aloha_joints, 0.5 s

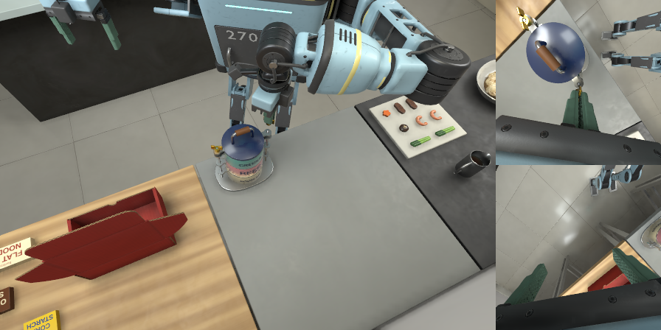R joints 146 79 -90 123 -62 115 -130, 309 -379 340, 0 0 -100, 0 100 0, 110. L joints 118 27 -83 115 102 -96 162, 379 72 230, 0 0 -100, -96 29 0, 3. Torso joints 467. Base. Camera 837 105 817, -47 -9 -88, -18 98 -1
[2.055, 0.471, -1.454, 2.011, 1.781, -1.677, 2.834, 0.03, 2.540, 1.377, -1.571, 2.147, -1.088, 2.011, -2.262, 1.00, 0.467, 0.000, 0.000, 0.000]

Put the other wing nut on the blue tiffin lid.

[2.030, 0.474, -1.471, 2.024, 1.758, -1.666, 2.839, 0.00, 2.540, 1.377, -1.571, 2.148, -1.088, 2.010, -2.262, 1.00, 0.467, 0.000, 0.000, 0.000]
